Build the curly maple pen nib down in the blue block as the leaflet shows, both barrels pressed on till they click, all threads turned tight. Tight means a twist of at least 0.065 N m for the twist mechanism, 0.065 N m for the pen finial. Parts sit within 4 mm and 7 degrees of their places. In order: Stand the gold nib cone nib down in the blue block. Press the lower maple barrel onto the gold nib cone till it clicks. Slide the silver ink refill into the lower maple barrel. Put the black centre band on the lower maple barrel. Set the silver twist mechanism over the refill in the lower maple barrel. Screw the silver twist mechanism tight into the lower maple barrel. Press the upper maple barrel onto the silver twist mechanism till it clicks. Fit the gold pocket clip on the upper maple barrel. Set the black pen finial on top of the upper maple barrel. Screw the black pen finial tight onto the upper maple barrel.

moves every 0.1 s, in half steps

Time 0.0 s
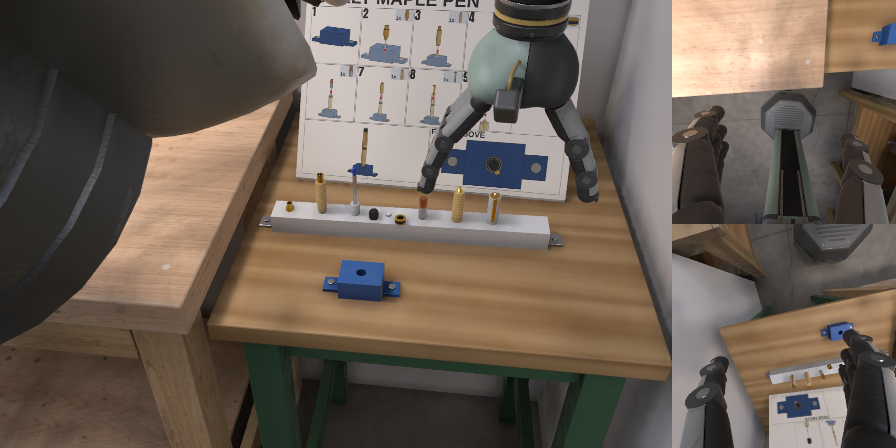C537 R540587381500600500405500530126t500425645i523574647m500574647r477574647e546479315 L425582385500600500596500471126t500576645i523426647m500426647r477426647e358482398

R496498498 L496498498
Ri500503499r500503499
Ri500511495r500511495
Ri500520489r500520489 L499500498
Ri500519489r500519489
Ri500516489r500516489
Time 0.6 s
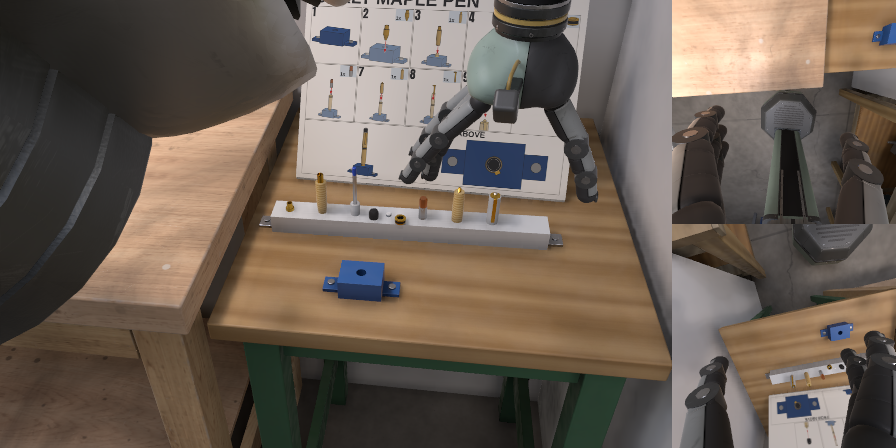C537 R540587381500600500405500530126t500425645i523593636m500574647r477593636e546479315 L425582385500600500596500471126t500576645i523426647m500426647r477426647e359482398

Ri500511491r500511491
Ri500507494r500507494
hold
hold
Li500498499r500498499
R499498498 Li500490495r500490495
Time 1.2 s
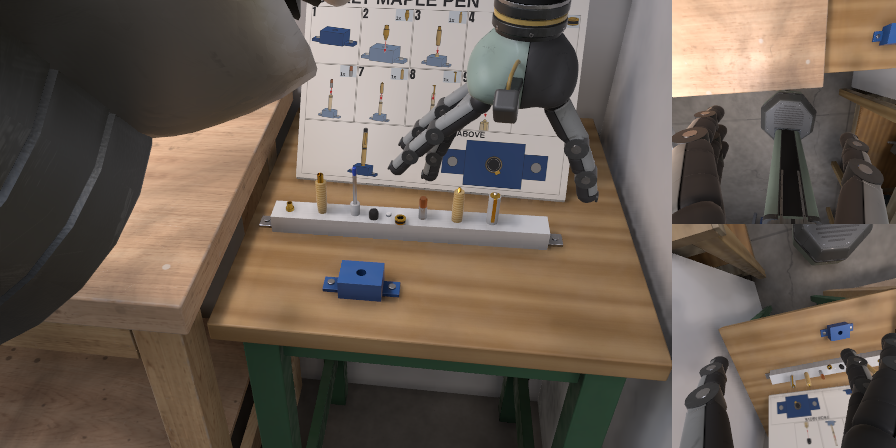C537 R540587381500600500405500530126t500424645i523602629m500574647r477602629e546479315 L425582385500600500596500471126t500576645i523425646m500426647r477425646e359482398

Li500486493r500486493
Li500481489r500481489
Li500485491r500485491
Li500488492r500488492
Li500491493r500491493
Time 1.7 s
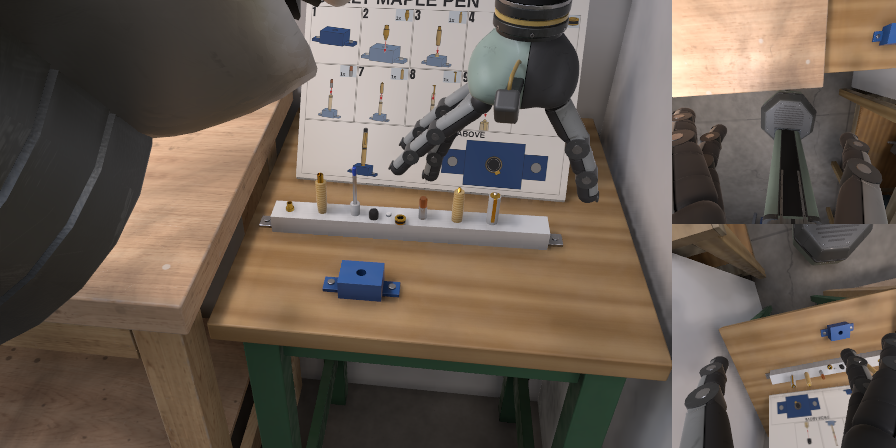C537 R540587381500600500405500530126t500424645i523602629m500574647r477602629e546479315 L425582385500600500596500471126t500576645i523402633m500426647r477402633e359482398

hold
hold
B503501505
B510505518
B519510534
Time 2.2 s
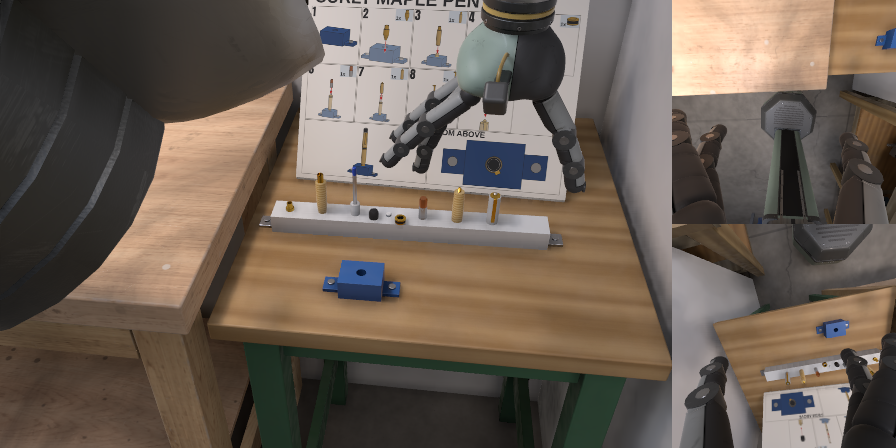C537 R537587388500600500404500526126t500424645i523602629m500574647r477602629e545479320 L422581388499600501597501474126t500576645i523398629m500426647r477398629e356482399

B528514549
B534517559
B537519564
B536519564
B533518560
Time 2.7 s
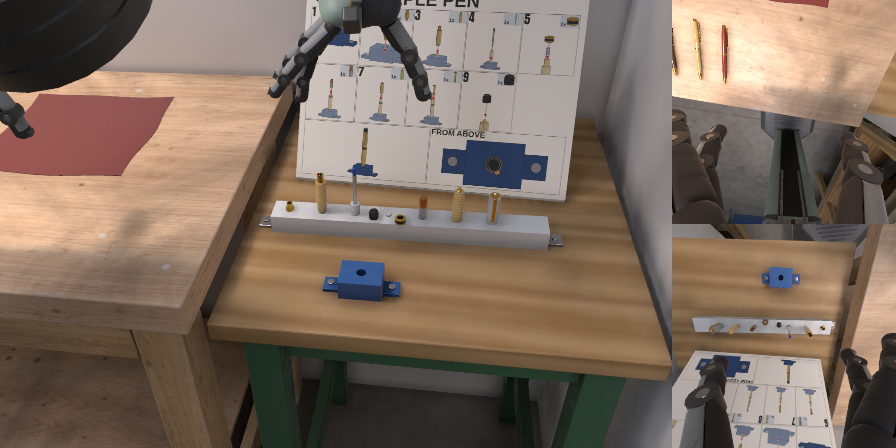C537 R503588437500600499400500503126t500424645i523602629m500574647r477602629e529479368 L391582410500600500600500497126t500576645i523398629m500426647r477398629e327482404

B528515551
B520510538
B511505521
hold
L507496494
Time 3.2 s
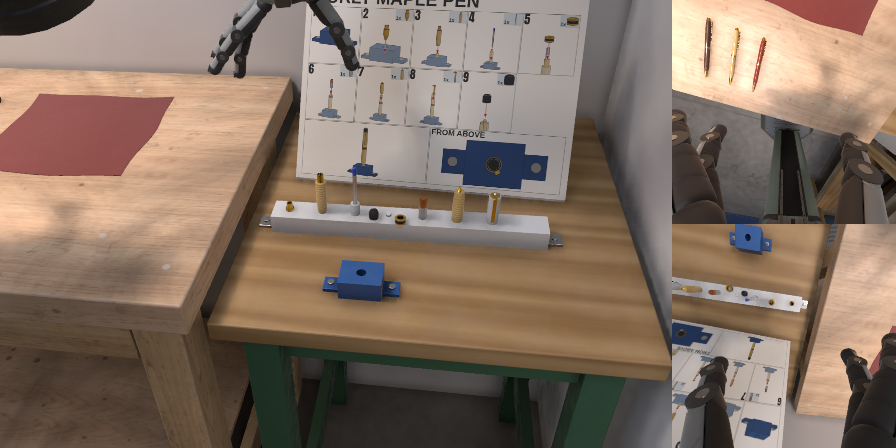C537 R486587452501600500400501494126t500424645i523602629m500574647r477602629e516479392 L377582415500600500600500507126t500576645i523398629m500426647r477398629e311482403

hold
hold
hold
hold
hold
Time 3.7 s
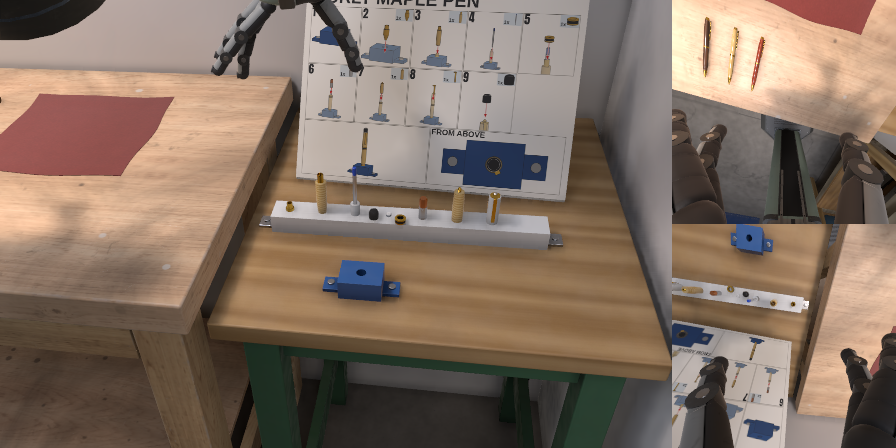C537 R487587452500600500400500494126t500424645i523602629m500574647r477602629e516479392 L378582415500600500600500507126t500576645i523398629m500426647r477398629e311482403

hold
hold
R498494492500484500500t500503500m500497500 L520498492496490495500t500497500m500503500
R495492491500468500500t500507500m500494500 L541498490493482490500t500494500m500507500
R493490492500464500500t500509500m500491500 L553496488491476484500t500491500m500509500
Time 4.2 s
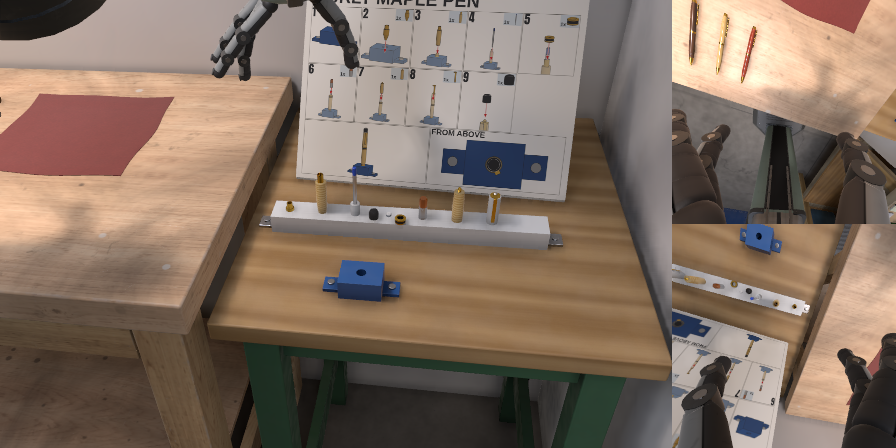C537 R487586451500600500402500478122t500429645i523602629m500569647r477602629e516478391 L384582414505600497599495516122t500571645i523398629m500432647r477398629e312483404

R493492490500464500500t500510500m500490500 L560496486488472483500t500490500m500510500
R493490490500464500500t500509500m500490500 L564496485488470483500t500490500m500510500
R494490487500464500500t500508499m500490499 L566496484490470482500t500492500m500510500
R496490487500464500500t500506499m500489499 L566496482490470480500t500494500m500511500
R495490489500464500500t500506500m500489500 L568496482488470481500t500494499m500511500
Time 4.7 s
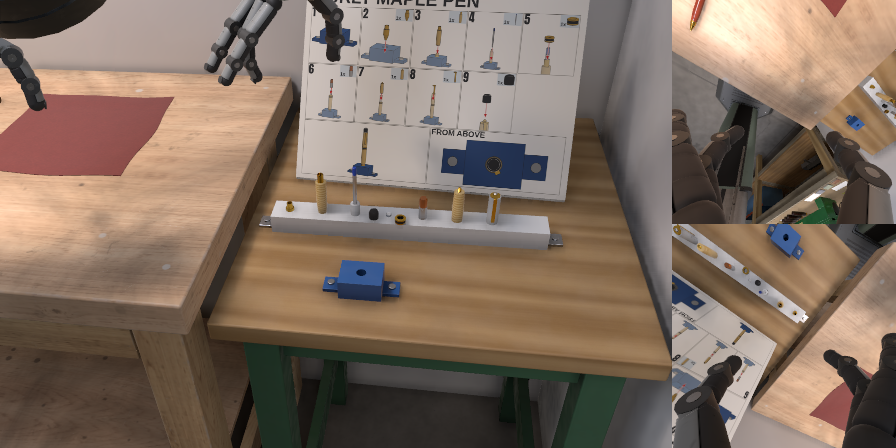C537 R486584449500600500416500446093t500441645i523602629m500552646r477602629e515475390 L403581410524597491588483544093t500559646i523398629m500448647r477398629e315491408

R495490489500464500500t500507500m500489499 L566496482488470483500t500494499m500511498e510526512
R495490489500464500500t500508500m500489494 L566496484488470481500t500493500m500511494
R495490491502464499500t500509500m500489490 L564494485490472480500t500492500m500511490
R495490489502464499500t500509499m500490487 L566496482490472480500t500491500m500510487
R494490487500464500500t500509496m500490490 L565496480488472483500t500491496m500510489
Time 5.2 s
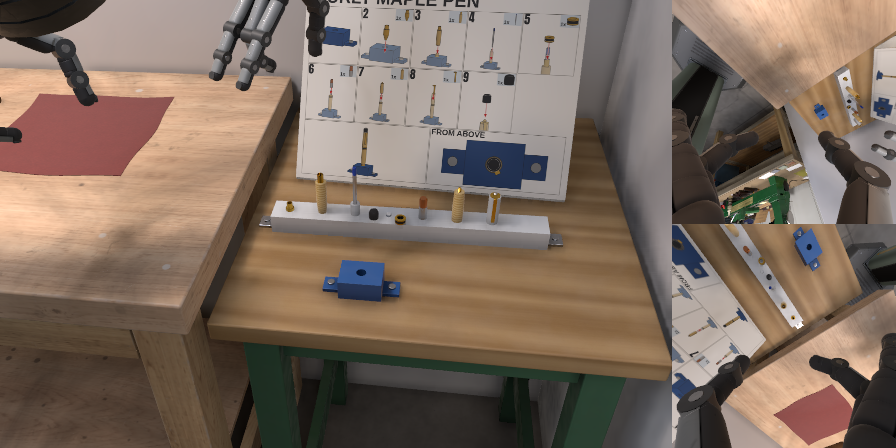C537 R485582446500600500439501421064t500452645i523602629m500533634r477602629e515471388 L423580406543590490568475569064t500548645i523398629m500466634r477398629e318500411

R493490490500464500500t500509493m500490494 L566496482488470483500t500491493m500509494
R495492489500464500500t500509490m500490498 L566496482488470481500t500491490m500503498
R495490489500464500500t500509487m500490499e499498498 L564496483488470481500t500491488m500503500
R495490489500464500500t500509490m500495500e508506498 L564496483490470482500t500490490m500502500
R495490489500466500500t500509494m500495500e510510499 L566496482490470482500t500491494
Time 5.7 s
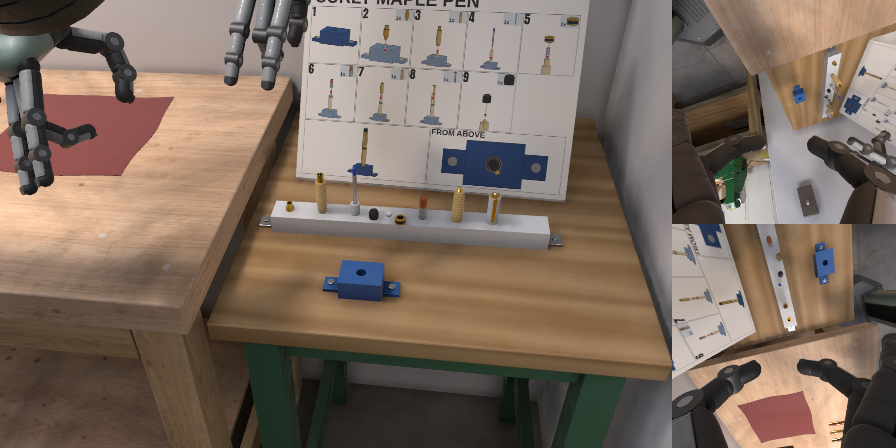C537 R483580444500600500470500405036t500468630i523602629m500521631r477602629e515470386 L442579402560580496540475588042t500533630i523398629m500473631r477398629e325510413

R495490489500466500500t500507498e504504499 L566496482490470480500t500498502m500505498
R495492489500464500500t500506500 L564496483488472483500t500496502i500504504m500514494r500504504
R495492489500464500500t500506501 L563496481488472483500t500504500i500499500m500499500r500499500
R495490489500464500500t500506501 L568496482490470480500t500500498i500499499m500495502r500499499e546540501
R495488489500464500500t500505500 L568496482490470480500t500497498m500494503e546536501
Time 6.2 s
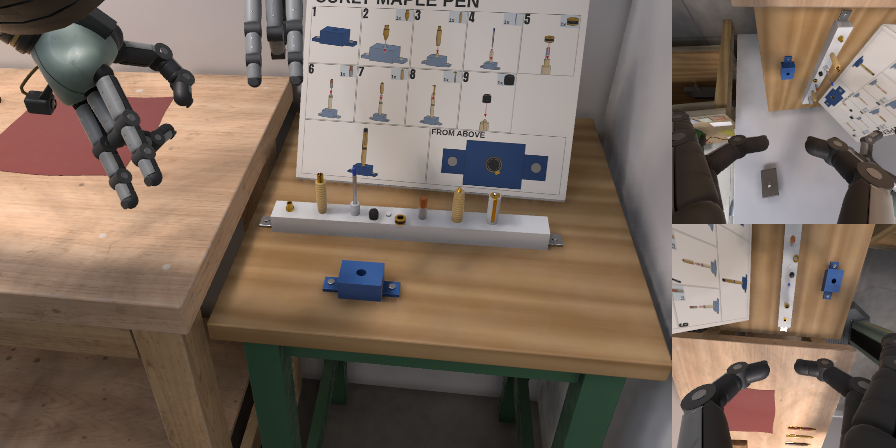C537 R483578442500600500504500400024t500477629i523602629m500518631r477602629e516468384 L461578398572569506510480598038t500531630i523399630m500476630r477399630e336521415

R495490489500466500500t500502500 L566496482488470483500m500497501e551540497
R495494491500480500500t500501498i500499501m500496498r500499501 L563498481488470483500t500497499i500497498r500497498e556546491
Rt500501500i500501500m500499500r500501500 L561496481490472482500e553544490
Rt500501500m500499500 L550496485492478486500i500498498r500498498e545534491
R498498499500500500500t500502501m500502501 L536496489495482489500
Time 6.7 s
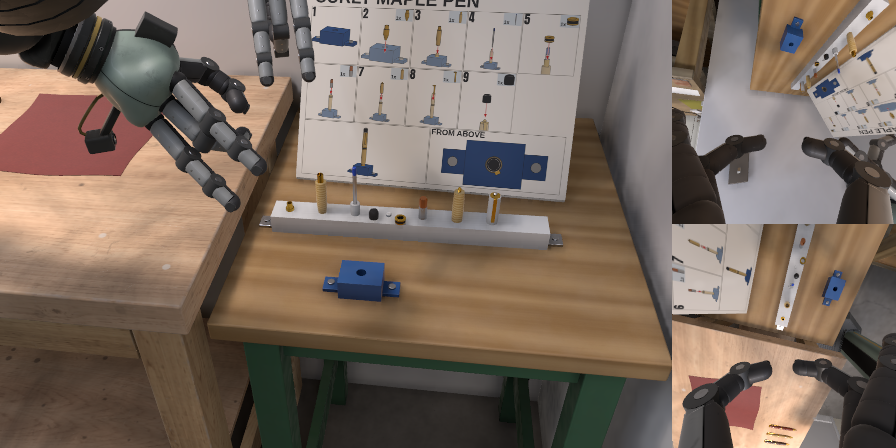C537 R482577441500600500517500401020t500479629i523603629m500517630r477603629e515467384 L478578395579559519483490598036t500528629i523397629m500474630r477397629e351531413

Rt500502500 L517498493
L503498497499498498500
hold
L497498497
hold
hold
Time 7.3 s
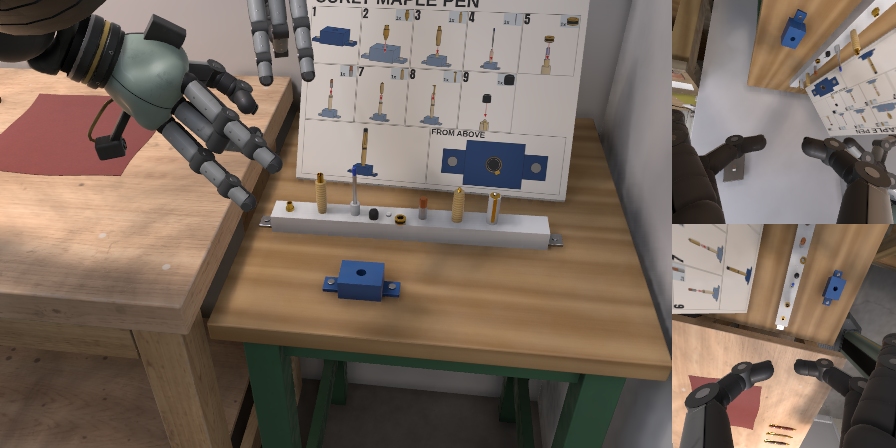C537 R482577441500600500517500401020t500480629i523603629m500518631r477603629e515467384 L479578394579558521481491598036t500528629i523397629m500474630r477397629e353533412

R499496496 L497498497
R496496495 L496496495
hold
hold
hold
R498500499 L498502499
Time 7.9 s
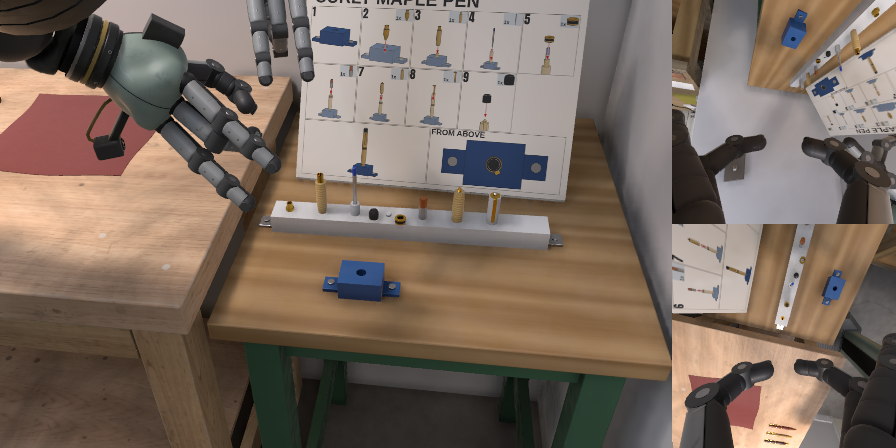C537 R482577440500600500517500401020t500480629i523603629m500518631r477603629e515467383 L479578394579558521481491598036t500528629i523397629m500474630r477397629e353533412

R499510498e499514504 L497512497e498514501
R499522496e499528502 L497524497e500528500
R497534497e499540502 L499536498e500538500
R498544499e498546507 L499544498e498544501
R499552498e498548509 L498552499e498550499
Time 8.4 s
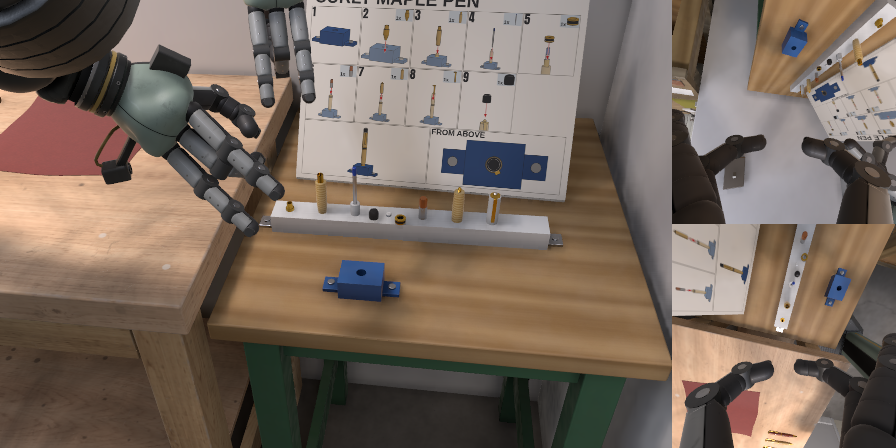C537 R482585440500600500517500401020t500480629i523603629m500518631r477603629e515475384 L479586394579558521481491598036t500528629i523397629m500474630r477397629e353541412

R499546498e497544505 L498546499e498546499
R497538497e499542502 L497538497e498540501
R497536497e499542502 L497536497e500540500
R497536497e499542502 L498538499e500540500
R498540499e497544505 L499540498e500542500
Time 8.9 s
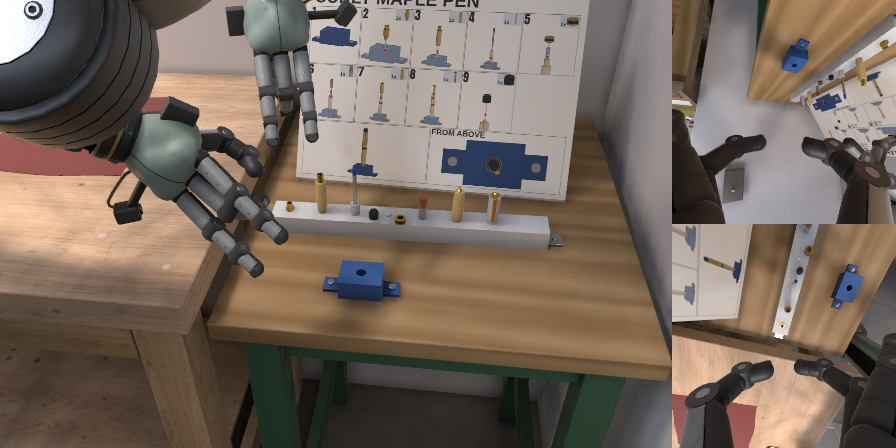C537 R482597440500600500517500401020t500480629i523603629m500518631r477603629e515486384 L479598394579558521481491598036t500528629i523397629m500474630r477397629e353553412

R498540499e497542503 L499540498e500542500
R499538498e499542502 L499538496e500542500
R499536496e499542502 L497536497e500540500
R497536497e499542502 L497536497e498540501
R498534499e499540502 L498534499e500538500
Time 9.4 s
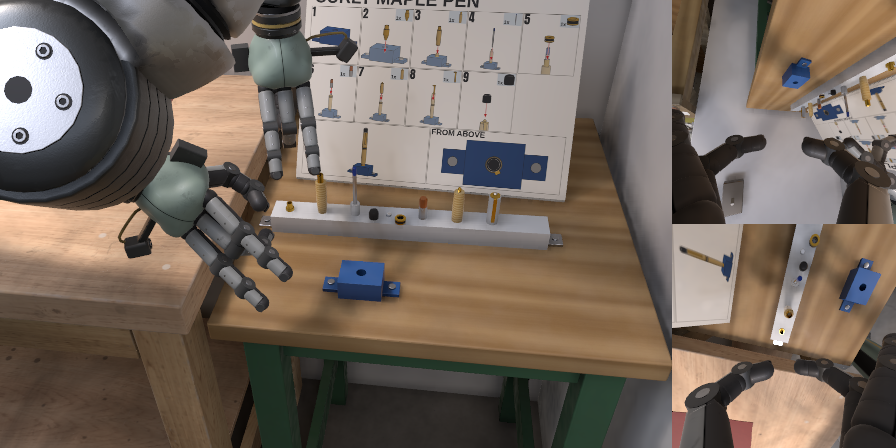C537 R482609440500600500517500401020t500480629i523603629m500518631r477603629e515498384 L479609394579558521481491598036t500528629i523397629m500474630r477397629e353564412

R498526499e498536499 L499528498e501534502
R499514498e498524499 L499516498
hold
hold
hold
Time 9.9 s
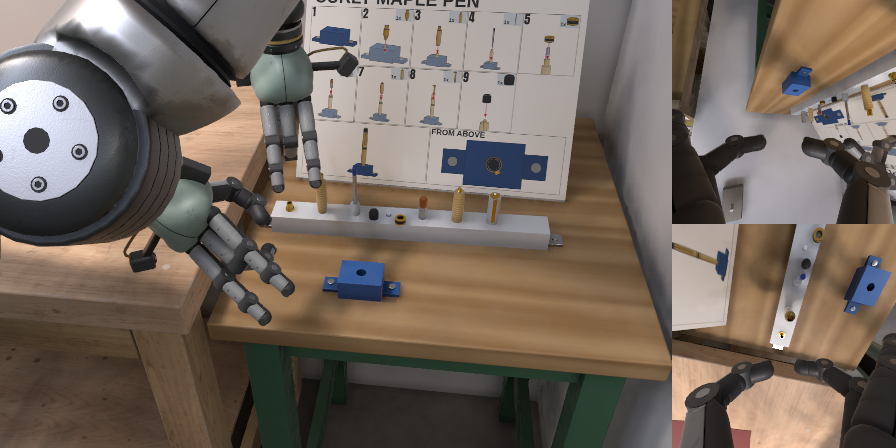C537 R482613440500600500517500401020t500480629i523603629m500518631r477603629e515503383 L479613394579558521481491598036t500528629i523397629m500474630r477397629e353569412

hold
hold
R495520497
R495544497
R496558499502498499500 L498498499
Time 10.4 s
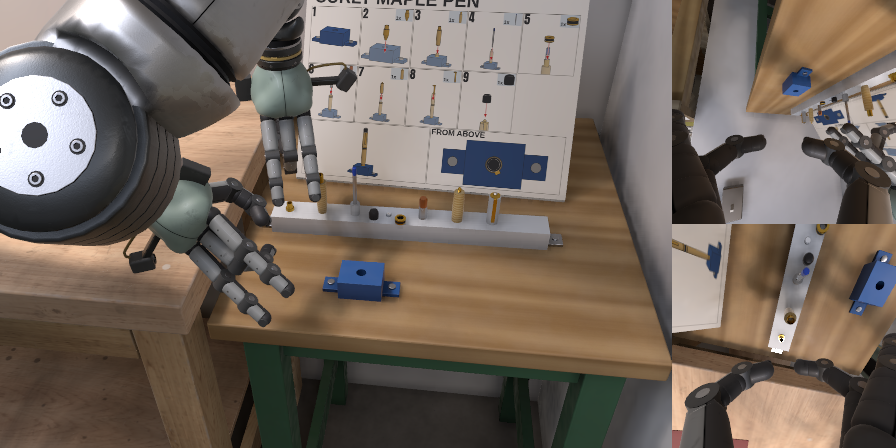C537 R482619440500600500517500401020t500480629i523603629m500518631r477603629e515505386 L479614394579558521481491598036t500528629i523397629m500474630r477397629e353569412

R494562500
R493552498500498500500
R495538497
R497520497
hold
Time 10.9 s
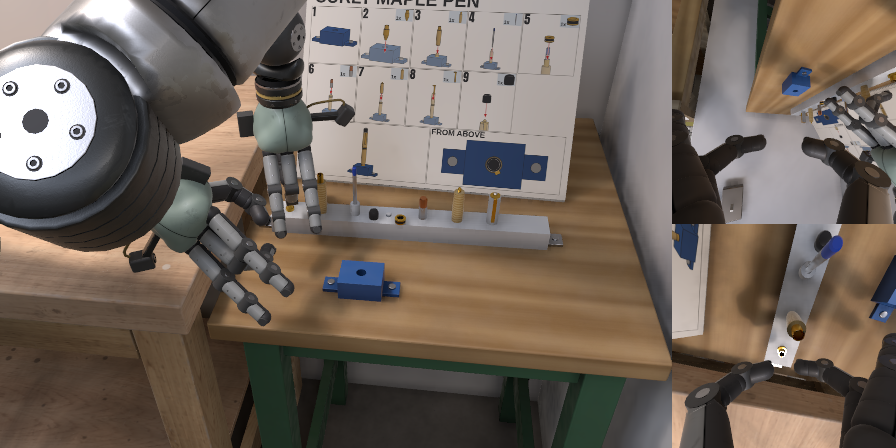C537 R481630441500600500518500402020t500480629i523603629m500518631r477603629e514511391 L479613394579558521481491598036t500528629i523397629m500474630r477397629e353569412

R498498499
R498498499
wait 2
R499514498
R501528498
R501534498
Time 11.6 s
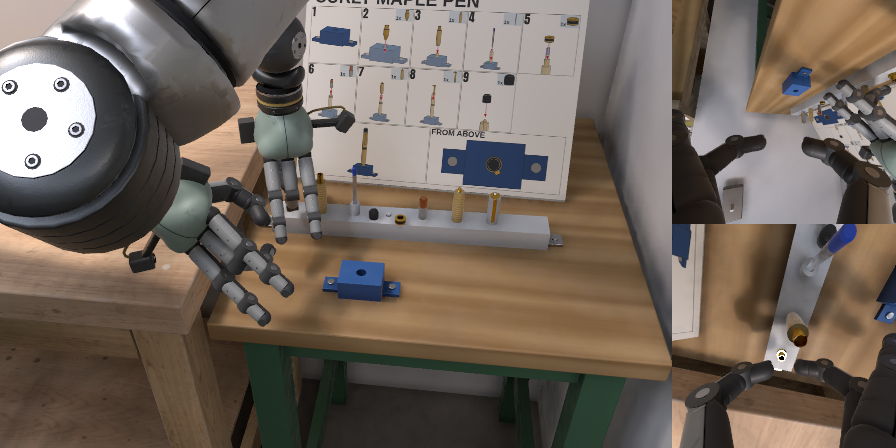C537 R481634441500600500518500402020t500480629i523603629m500518631r477603629e513513393 L479613394579558521481491598036t500528629i523397629m500474630r477397629e353569412

R499530498
R498518499
hold
hold
R499496496
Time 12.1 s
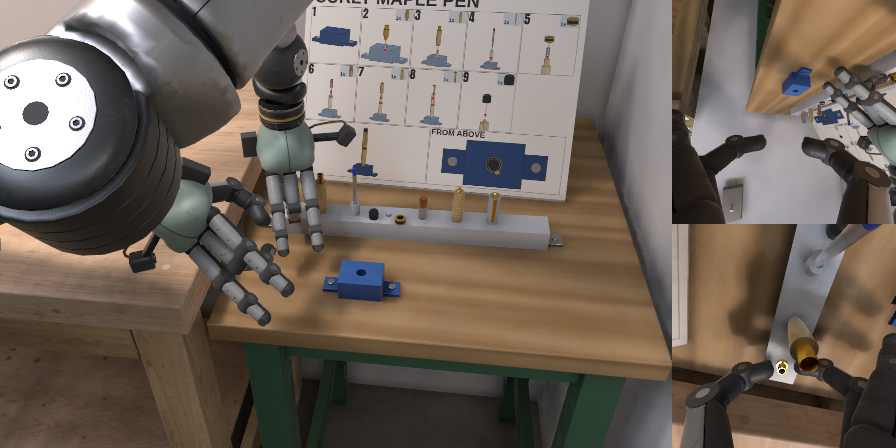C537 R481638441500600500518500402020t500480629i523603629m500518631r477603629e513515395 L479614394579558521481491598036t500528629i523397629m500474630r477397629e353569412

Rt500502500m500498500
Rt500505500m500495500
Rm500495500
Rt500504500m500495500
Rt500503500m500495500
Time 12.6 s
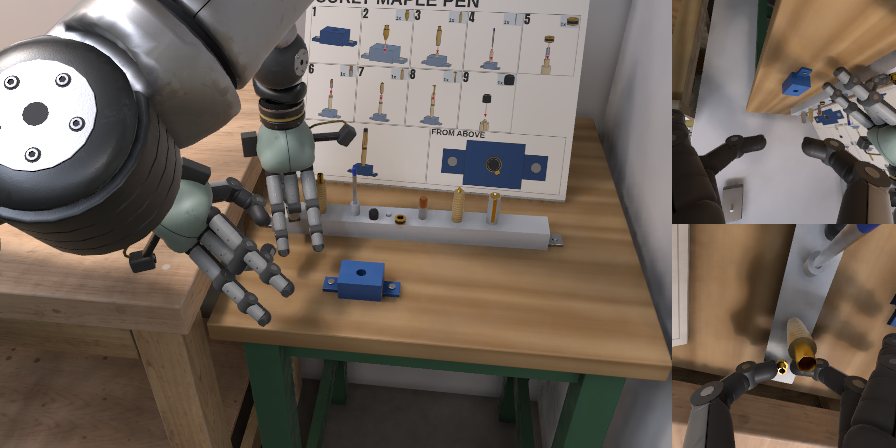C537 R481638441500600500518500402011t500485629i523603629m500513631r477603629e513515395 L479614394579558521481491598036t500528629i523397629m500474630r477397629e353569412

Rt500503500m500495500
Rt500498500m500495500
Rt500500499m500499499
Rt500502498i500498502m500497497r500498502
Rt500505497i500494505m500495496r500494505
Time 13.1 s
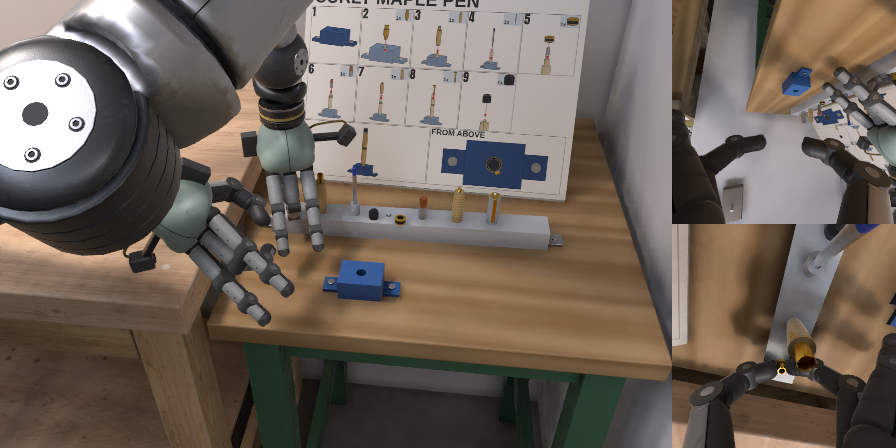C537 R481638441500600500518500402007t500485629i523603629m500509630r477603629e513515395 L479614394579558521481491598036t500528629i523397629m500474630r477397629e353569412

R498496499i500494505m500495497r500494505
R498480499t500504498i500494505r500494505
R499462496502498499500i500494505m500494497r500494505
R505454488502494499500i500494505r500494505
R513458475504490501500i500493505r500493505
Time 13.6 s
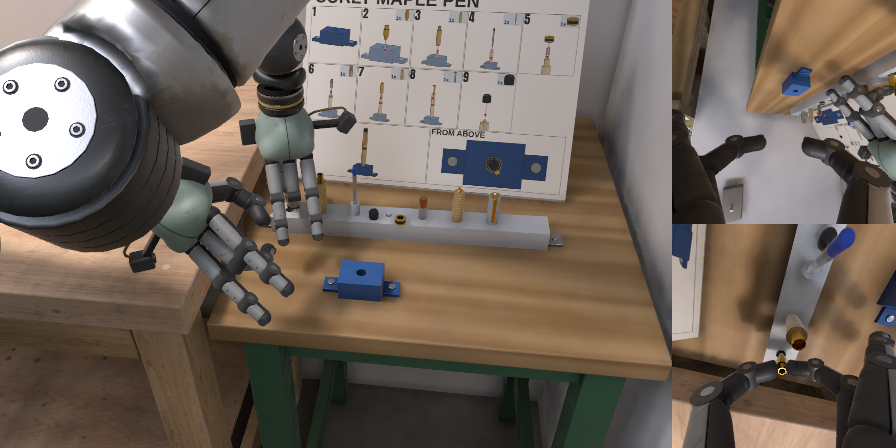C537 R481632440500600501520501402007t500485629i523594637m500509630r477594637e514511391 L479614394579558521481491598036t500528629i523397629m500474630r477397629e353569412

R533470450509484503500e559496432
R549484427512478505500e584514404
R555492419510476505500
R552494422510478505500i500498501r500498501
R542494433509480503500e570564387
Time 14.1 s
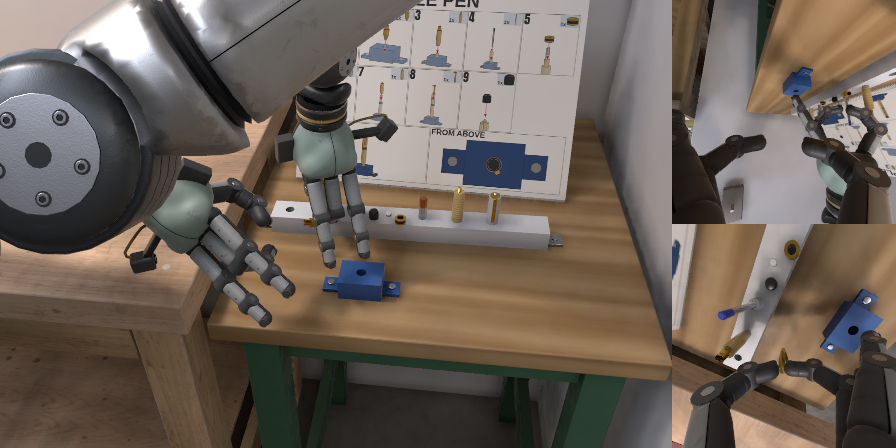C537 R494627422494599510538512408001t500487628i523588640m500506629r477588640e535516364 L479614394579558521481491598036t500528629i523397629m500474630r477397629e353569412

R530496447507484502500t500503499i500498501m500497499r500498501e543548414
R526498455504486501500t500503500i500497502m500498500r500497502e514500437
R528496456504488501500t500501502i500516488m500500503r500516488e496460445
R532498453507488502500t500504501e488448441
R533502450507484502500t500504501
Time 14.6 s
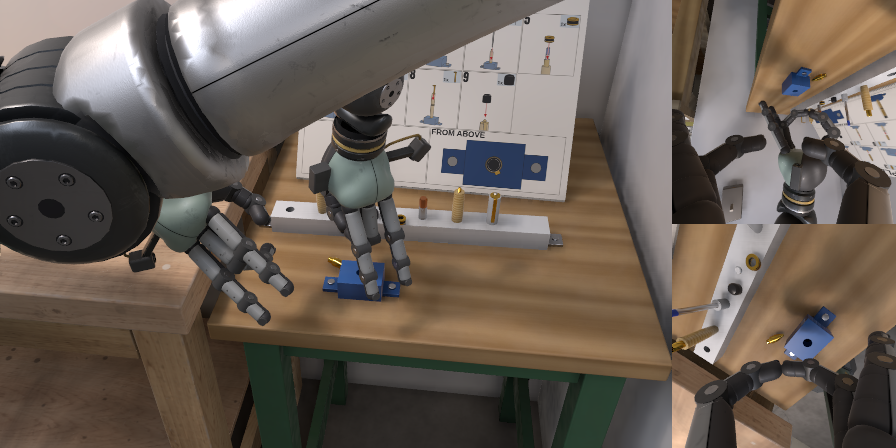C537 R502627409490598516550519416000t500489629i523598634m500505630r477598634e539515343 L479614394579558521481491598036t500528629i523397629m500474630r477397629e352569412

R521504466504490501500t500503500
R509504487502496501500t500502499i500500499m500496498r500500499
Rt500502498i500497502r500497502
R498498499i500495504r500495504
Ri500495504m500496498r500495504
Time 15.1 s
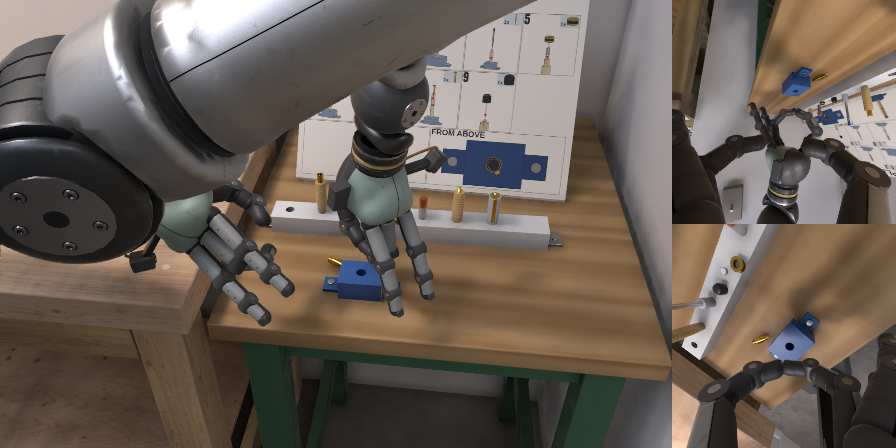C537 R506628405488598517554521419000t500491629i523599632m500505631r477599632e538512338 L479614394579558521481491598036t500528629i523397629m500474630r477397629e353569412

Ri500495504r500495504
R499496496i500495503r500495503
R499484498t500499499i500499501m500501499r500499501
R498472499t500492500i500505496m500509500r500505496
R496468501498504501500t500489501i500509494m500514500r500509494
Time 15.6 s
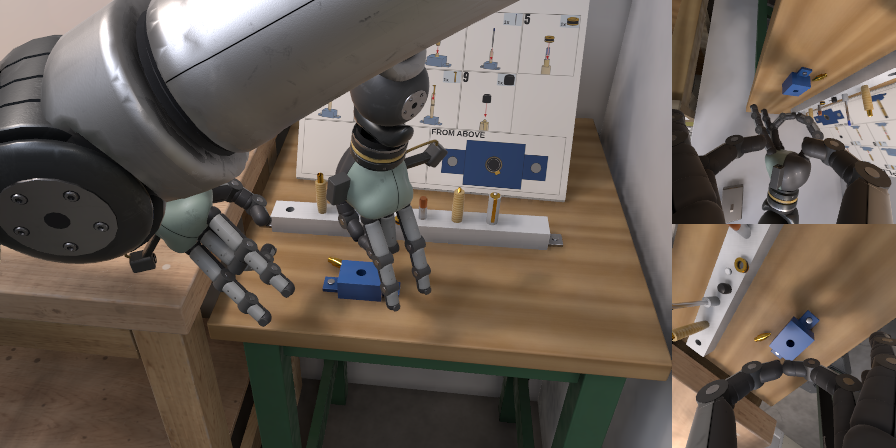C537 R505625405488598517554521419001t500489629i523596635m500507630r477596635e537509337 L479614394579558521481491598036t500528629i523397629m500474630r477397629e353569412

R494472502498512501500t500490500
R492482507494522502500t500494500
R490490509492530500500
R490494509490534501500i500501499r500501499
R490494509492536500500
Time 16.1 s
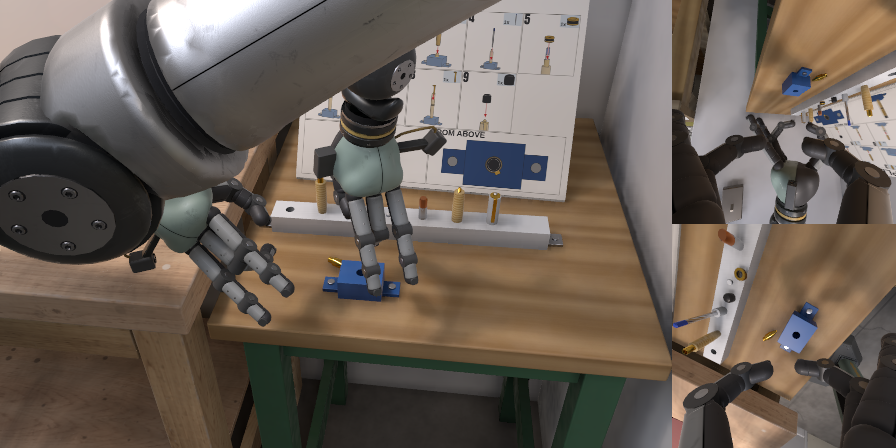C537 R504621407490599514535516408022t500480629i523602629m500519631r477602629e537510340 L479614394579558521481491598036t500528629i523397629m500474630r477397629e353569412

R491496511492536500500
R488496510492536500500
R488498510492534500500
R489498512492534500500e499504532
R491498511494536500500
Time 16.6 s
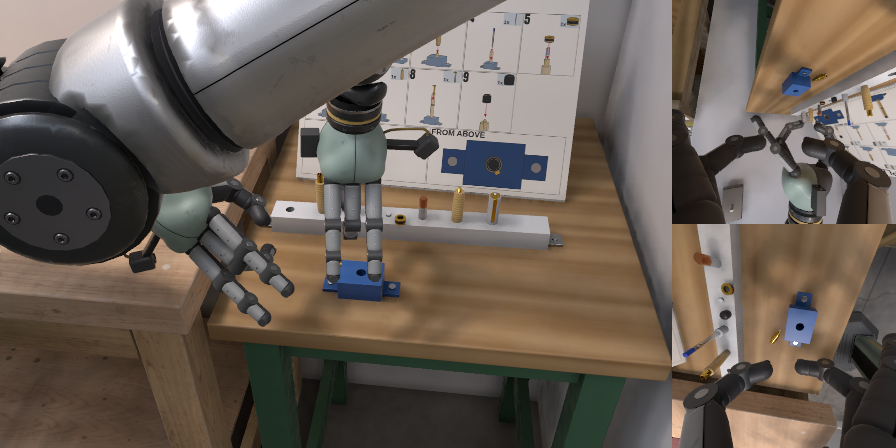C537 R501621411494599508501509400022t500479629i523603629m500519631r477603629e538513348 L479614394579558521481491598036t500528629i523397629m500474630r477397629e353569412

R490498509493536498500
R490504509493536498500
R489510512493536498500
R491520511493536498500
R490532509495536497500
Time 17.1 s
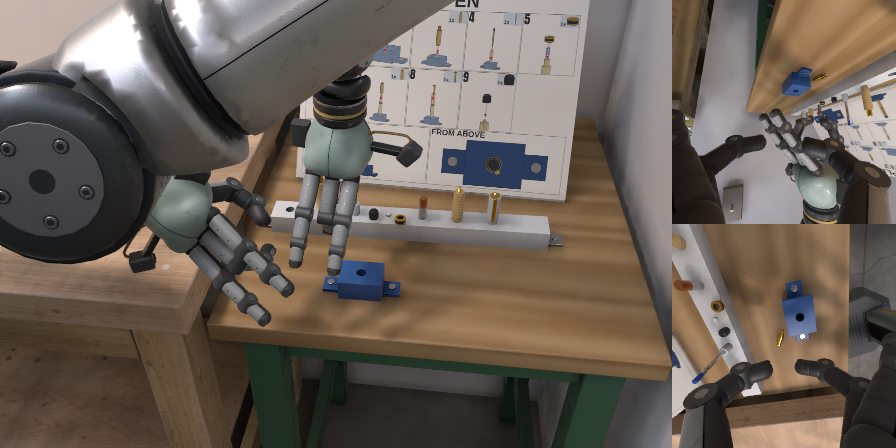C537 R499623414498600503467502406022t500479629i523603629m500519631r477603629e535513358 L479614394579558521481491598036t500528629i523397629m500474630r477397629e353569412

R490540509495536497500
R490542509495532497500
R494536506497522497500
R496528501499510498500
R498522499
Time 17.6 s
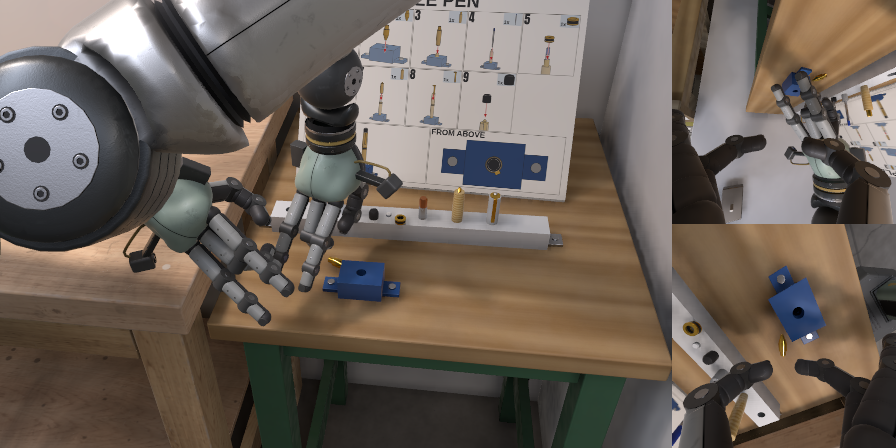C537 R497634417501600500445500416022t500479629i523603629m500519631r477603629e532516370 L479614394579558521481491598036t500528629i523397629m500474630r477397629e353569412

R499522496
R499512498
R499502498500502500500
hold
hold
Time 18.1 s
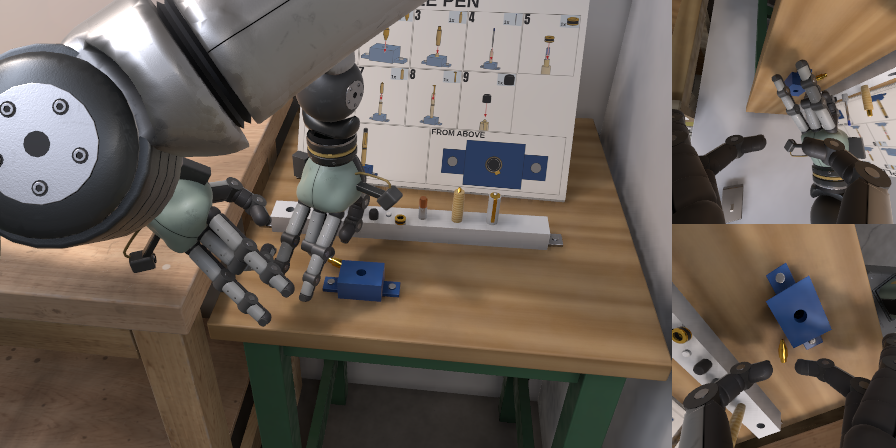C537 R498637417500600500445500417022t500479629i523603629m500519631r477603629e532517371 L479614394579558521481491598036t500528629i523397629m500474630r477397629e353569412

R496510499500494500500
R494522502502488499500
R496522501
R498516499500496500500
R498514499
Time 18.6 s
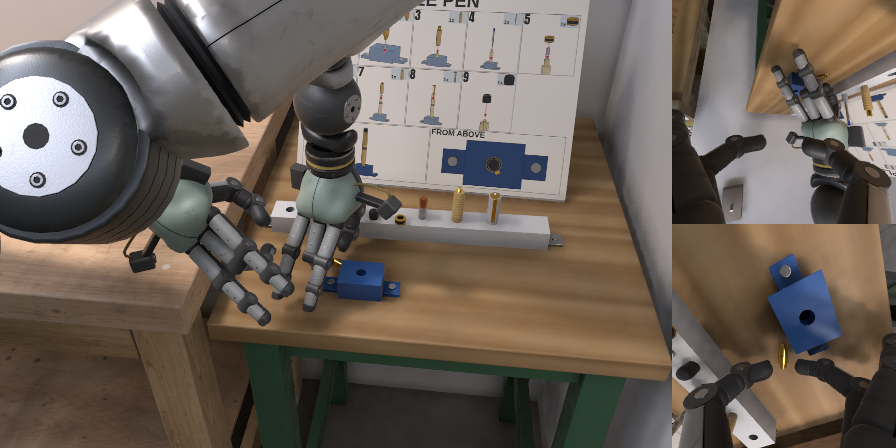C537 R497642417501600500450500414022t500479629i523603629m500519631r477603629e531519375 L479614394579558521481491598036t500528629i523397629m500474630r477397629e353569412

R499512498
R499506498
hold
hold
Rt500503500m500498500
Rt500506500m500495500
